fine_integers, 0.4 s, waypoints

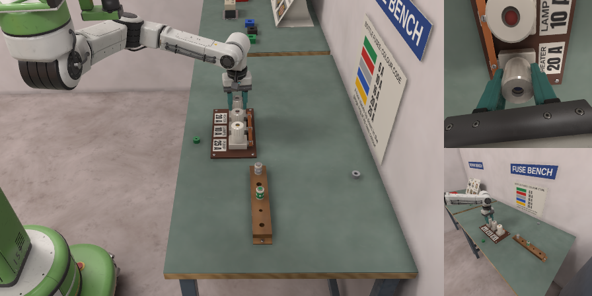R 768 340 63, 0 0 -100, -100 -7 0, 39. Base. Camera 722 -827 871, -1 76 -65, 100 -2 -4
76830,33983,6336,-22996,21400,62,3947,0,0,0

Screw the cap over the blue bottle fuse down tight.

76816,33786,6312,-11337,29279,57,2955,-9,-1,1
